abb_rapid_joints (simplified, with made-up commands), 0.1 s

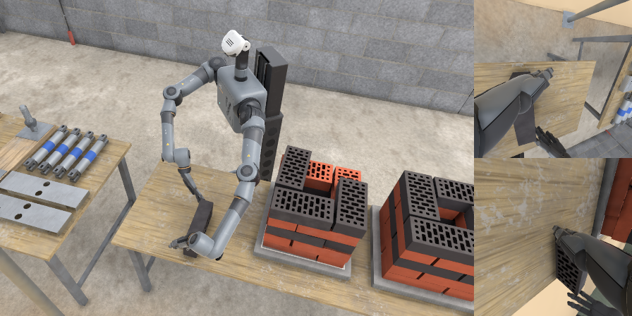R joints 79 6 -92 65 -88 33 73, 464 278 114, 67 43 -61, -75 39 -54, 29, tips 58 103 74, 33 143 97, 6 153 101, -23 155 80. L joints 33 69 -46 31 -44 92 -134, 538 490 205, 11 -99 -11, -17 -13 98, 28, tips 58 -103 74, 33 -142 97, 6 -153 101, -24 -158 73. Torso joints 557. Base. Camera 646 1286 1455, -29 -63 -72, -92 38 5
T_ROB_R: MoveAbsJ [79.2,6.0,-92.4,64.8,-88.4,32.9,72.9], v10, fine, tool0;
T_ROB_R: g_MoveTo 28.7;
T_ROB_R: Set_thumb [58.1,103.0,73.6];
T_ROB_R: Set_index [33.3,142.9,96.6];
T_ROB_R: Set_middle [5.6,153.4,101.3];
T_ROB_R: Set_ring [-23.2,155.1,80.4];
T_ROB_L: MoveAbsJ [33.3,69.3,-45.9,31.0,-44.0,92.4,-133.6], v10, fine, tool0;
T_ROB_L: g_MoveTo 28.3;
T_ROB_L: Set_thumb [58.0,-103.0,73.9];
T_ROB_L: Set_index [33.3,-142.5,96.6];
T_ROB_L: Set_middle [5.6,-153.2,101.0];
T_ROB_L: Set_ring [-23.7,-158.4,73.0];
Set_torso [556.6];
Set_base [0.0,0.0,0.0];

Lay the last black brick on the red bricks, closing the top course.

T_ROB_R: MoveAbsJ [80.6,5.7,-92.5,64.2,-90.6,30.1,82.1], v150, fine, tool0;
T_ROB_R: g_MoveTo 27.4;
T_ROB_R: Set_thumb [58.2,102.9,73.6];
T_ROB_R: Set_index [33.0,142.9,96.6];
T_ROB_R: Set_middle [5.6,150.4,103.9];
T_ROB_R: Set_ring [-20.2,133.5,107.6];
T_ROB_L: MoveAbsJ [31.2,69.9,-44.8,34.5,-42.0,93.1,-127.6], v150, fine, tool0;
T_ROB_L: g_MoveTo 28.5;
T_ROB_L: Set_thumb [58.0,-102.9,74.0];
T_ROB_L: Set_index [33.3,-141.8,96.4];
T_ROB_L: Set_middle [5.6,-152.5,101.7];
T_ROB_L: Set_ring [-20.7,-130.8,110.0];
Set_torso [557.6];
